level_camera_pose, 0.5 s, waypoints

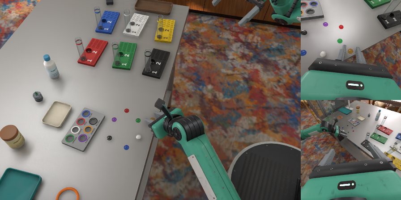R 254 557 755, -71 52 -48, -59 -6 81, 110. L 8 825 515, -48 65 59, 77 -1 64, 32. Camera 1692, 0 81 58, 100 0 0
R564639439429552452441494581110 L502706379452565559577499564032

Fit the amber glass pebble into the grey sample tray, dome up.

L502706379452565559577499564013
